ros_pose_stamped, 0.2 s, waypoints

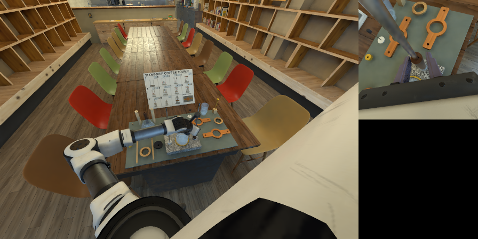R 605 -391 869, 19 -67 -72, -96 -27 0, 33. Base. Head -32 46. Camera 238 -43 1462, 59 -37 -72, -53 -85 0
pose: {position: {x: 0.6048, y: -0.3912, z: 0.8689}, orientation: {x: 0.739, y: -0.560, z: 0.299, w: 0.227}}
gripper: {position: 0.0329}
base: {forward: 0.0000, left: 0.0000, turn_left: 0.000}
head: {pan: -0.557, tilt: 0.806}

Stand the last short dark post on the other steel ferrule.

pose: {position: {x: 0.5964, y: -0.3493, z: 0.9002}, orientation: {x: 0.739, y: -0.562, z: 0.298, w: 0.223}}
gripper: {position: 0.0399}
head: {pan: -0.553, tilt: 0.805}
